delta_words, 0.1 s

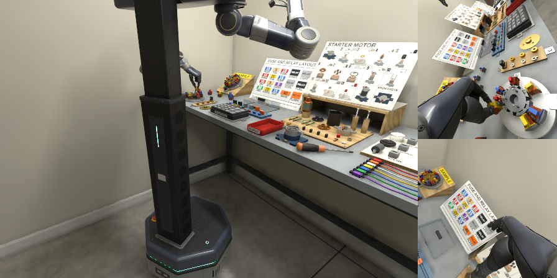R 414 30 1289, 0 100 0, 50 0 87, 96, tips 15 -12 123, 21 106 124, 4 106 125, -13 107 122, -28 104 102. L -88 323 1659, 13 98 12, -92 8 38, 0, tips 16 -38 124, 17 -56 126, 7 -45 63, -10 -43 56, -22 -42 51. Base. Camera 1267, 0 40 91, 100 1 0

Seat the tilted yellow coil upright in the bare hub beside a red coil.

R right 0 L left 1 down 2 away 1 ccw 1t502491497i501509497m500500500r500500500l501501501 B500500500
